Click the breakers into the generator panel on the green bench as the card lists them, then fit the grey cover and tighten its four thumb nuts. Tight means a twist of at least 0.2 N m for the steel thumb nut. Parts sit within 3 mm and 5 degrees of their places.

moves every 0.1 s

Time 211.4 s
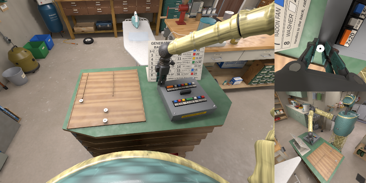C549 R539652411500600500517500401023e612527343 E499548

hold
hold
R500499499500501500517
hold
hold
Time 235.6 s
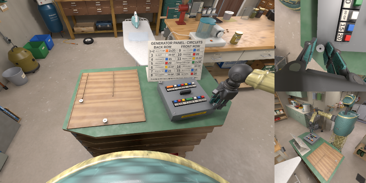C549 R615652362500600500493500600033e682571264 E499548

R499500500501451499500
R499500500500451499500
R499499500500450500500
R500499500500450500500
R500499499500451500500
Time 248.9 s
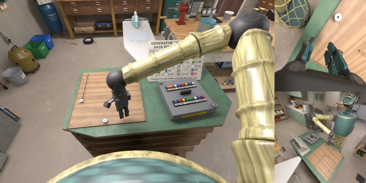C549 R475649346501600500452501588040e587549361 E499548

R451517496500464501500e449516514
R458516497500469501500e457515510
R465513497500474501500e465514507
R474509498501480501500e475511505
R482507499501486501500
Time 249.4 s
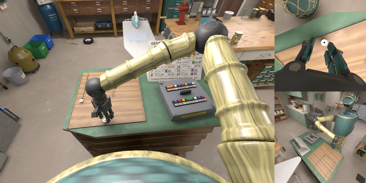C549 R454658343501600500413501549040e564557366 E499548

R489505500500492501500
R494502500500496501500
hold
R500500500
hold
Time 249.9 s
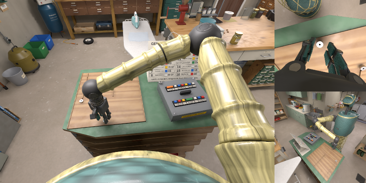C549 R450659343500600500409500542040e561558367 E499548

hold
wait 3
R501500500
hold
hold
R500508500
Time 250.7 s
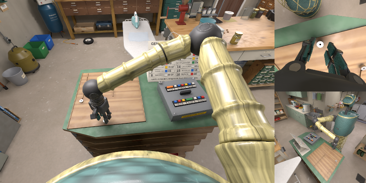C549 R451660343500600500409500542040e561558366 E499548

R501516500
R501518500e496511501
R500514500e497511501
R500508500e500508501
R500502500
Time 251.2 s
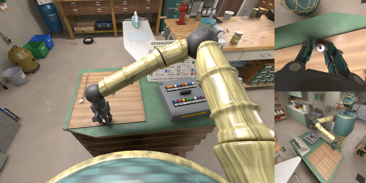C549 R451667343500600500409500542040e560562367 E499548

hold
R500500500500500500472
R500500500
hold
hold
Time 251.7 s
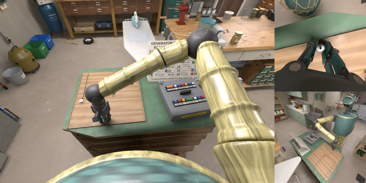C549 R451667343500600500409500542023e560563367 E499548

hold
hold
R500493500
R502485500500499499500
R507471500500497499500e512481497
R514458500500495500500e521475494
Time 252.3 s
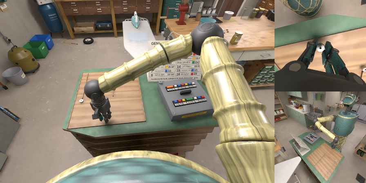C549 R454657343500600500408500539023e563558366 E499548

R523452501500491500500e533472492
R533455501500487500500e540474489
R543469502499483500500e550482487
R553482503499479499500e557492485
R562493503500476499500e565499481
